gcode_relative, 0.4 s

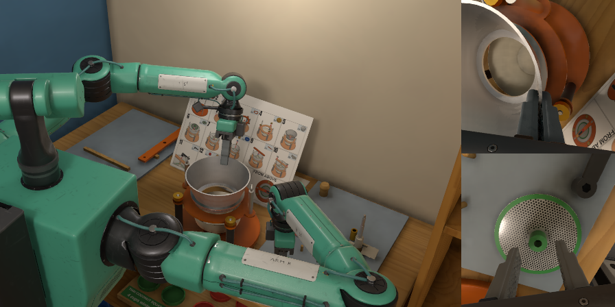R 393 -410 63, 0 0 -100, -93 -36 0, 40. L 557 -170 189, -35 -7 -93, 91 20 -36, 2. Base. Camera -575 -683 1108, 74 33 -58, 42 -91 3

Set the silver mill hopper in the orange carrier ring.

T2 G91 G1 X-0.2 Y-0.1 Z-10.5 A0.0 B0.0 C0.0 S0.0
